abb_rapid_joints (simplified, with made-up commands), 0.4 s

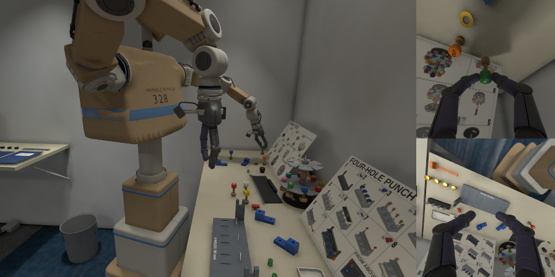R joints 125 35 -117 118 -72 22 45, 347 -253 1097, 0 0 -100, -57 82 0, 38, tips 0 -27 146, 0 27 147. L joints 81 65 -118 65 -38 -8 49, 421 651 885, 30 29 -91, -69 72 0, 18, tips 0 18 146, 0 -17 146. Torso joints 599. Base. Camera 511 -755 1291, -30 92 -26, 95 32 1
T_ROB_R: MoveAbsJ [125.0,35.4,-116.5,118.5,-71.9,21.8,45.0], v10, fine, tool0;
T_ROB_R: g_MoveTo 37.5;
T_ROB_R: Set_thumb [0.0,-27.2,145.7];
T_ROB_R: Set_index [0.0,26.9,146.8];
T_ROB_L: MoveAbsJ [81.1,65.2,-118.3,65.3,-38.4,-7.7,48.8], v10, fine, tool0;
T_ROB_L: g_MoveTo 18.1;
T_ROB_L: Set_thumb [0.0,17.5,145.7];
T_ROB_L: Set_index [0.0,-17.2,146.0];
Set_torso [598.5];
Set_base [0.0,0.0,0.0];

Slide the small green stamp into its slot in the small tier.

T_ROB_R: MoveAbsJ [124.9,35.3,-116.6,118.3,-71.9,21.8,44.9], v10, fine, tool0;
T_ROB_R: g_MoveTo 37.6;
T_ROB_R: Set_index [0.0,27.5,146.8];
T_ROB_L: MoveAbsJ [90.4,70.1,-113.6,91.6,-51.7,-20.1,52.1], v300, fine, tool0;
T_ROB_L: g_MoveTo 3.7;
T_ROB_L: Set_thumb [0.0,5.0,140.8];
T_ROB_L: Set_index [0.0,0.1,139.3];
Set_base [-0.1,-0.2,0.0];
